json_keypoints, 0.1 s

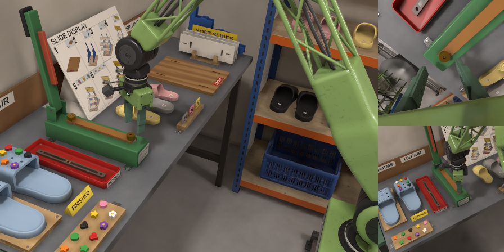R 767 -52 119, 0 0 -100, 86 -50 0, 58. Camera 258 909 834, 28 -79 -54, -92 -39 10
{"arm": {"points": [767.3, -52.4, 239.3, 733.8, -32.8, 119.3, 801.0, -71.9, 119.3]}}

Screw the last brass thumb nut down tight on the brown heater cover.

{"arm": {"points": [735.6, -49.9, 278.3, 696.3, -27.1, 158.4, 774.4, -72.5, 158.2]}}
